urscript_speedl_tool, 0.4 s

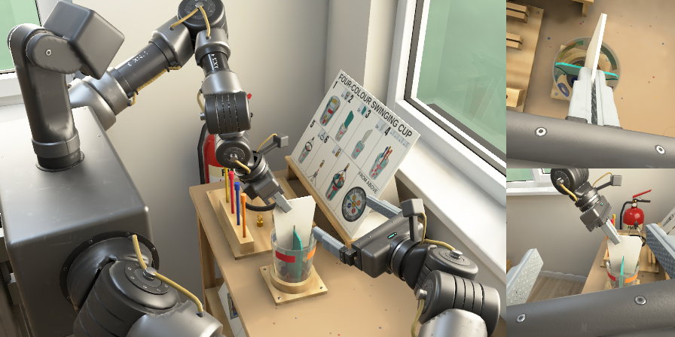R 150 581 785, -56 7 83, 82 -14 56, 110. L 58 728 1036, 52 84 17, 30 0 -95, 2. Base. Camera 947, -1 52 85, 100 2 0

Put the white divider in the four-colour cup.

speedl(in_tool([0.000, 0.000, 0.000, 0.00, 0.00, 0.00]), a=5) # right
rq_move(0) # right
speedl(in_tool([-0.038, 0.001, 0.056, 0.00, 0.00, 0.00]), a=5) # left
rq_move(254) # left
set_base([0.000, 0.000, 0.000])
